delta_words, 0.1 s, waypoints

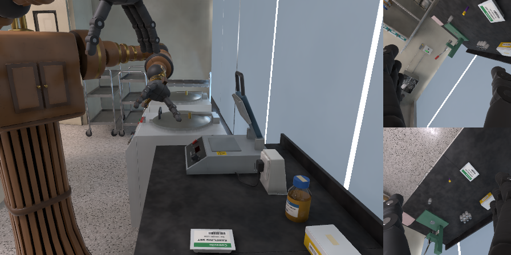R -148 13 611, 0 100 0, 67 0 74, 126, tips 0 -75 145, 23 74 147, 0 74 147, -23 74 147. L -107 219 879, 14 39 -91, 80 50 34, 126, tips 0 76 145, 23 -74 147, 0 -74 147, -23 -74 147. Camera 548, 0 31 95, 100 0 0

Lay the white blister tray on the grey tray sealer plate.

R right 0 tipaway 0 L right 8 down 10 away 4 tipnear 1 ccw 6 tipleft 8i500500500m500500500r500500500
